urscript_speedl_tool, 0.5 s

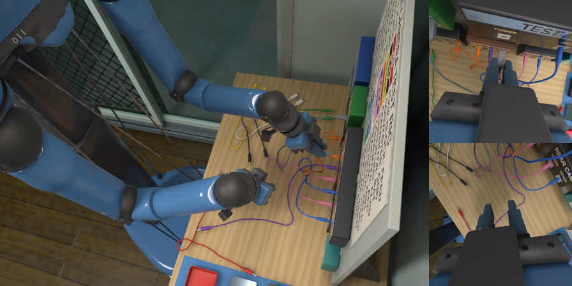R -12 912 355, 29 88 38, 79 0 -62, 28. L 145 913 447, 55 82 -15, -28 1 -96, 12. Base. Camera 1156, -14 87 47, 99 16 0

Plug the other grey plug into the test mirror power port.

speedl(in_tool([0.000, 0.000, 0.000, 0.00, 0.00, 0.00]), a=5) # right
rq_move(180) # right
speedl(in_tool([0.032, 0.001, 0.022, 0.00, 0.00, 0.00]), a=5) # left
rq_move(255) # left
set_base([0.000, 0.000, 0.000])
